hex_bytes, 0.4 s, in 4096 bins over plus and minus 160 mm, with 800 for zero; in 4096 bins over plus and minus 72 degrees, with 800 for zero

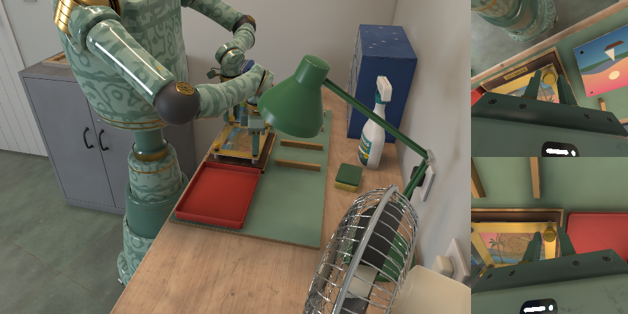R 52 569 906, -1 100 1, -3 1 -100, 33. L -22 568 1103, 0 100 0, 80 0 61, 32. Base. Camera 1534, -1 56 83, 100 1 0

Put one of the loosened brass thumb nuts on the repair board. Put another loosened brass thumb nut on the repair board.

8078028008027FDC1BE2C7FB8047FD8077F8C1CE0E800800800
